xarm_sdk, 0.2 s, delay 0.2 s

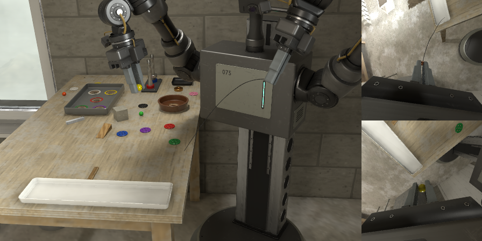R 526 -133 329, -8 20 -98, -100 -3 8, 19. L 507 248 412, 40 -25 -88, -91 2 -42, 5. Base. Camera 1299 552 703, -74 -52 -43, -56 83 -3
right.set_servo_cartesian([525.9, -133.0, 328.8, 175.3, 11.5, -89.5])
right.set_gripper_position(147)
left.set_servo_cartesian([507.2, 247.6, 412.1, -154.4, -12.9, -97.1])
left.set_gripper_position(42)
base.move(0.0, 0.0, 0.0)

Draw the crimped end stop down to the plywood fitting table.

right.set_servo_cartesian([565.5, -159.1, 252.2, 176.6, 7.3, -94.9])
right.set_gripper_position(0)
left.set_servo_cartesian([482.8, 158.3, 384.5, -160.8, -13.7, -88.3])
left.set_gripper_position(0)
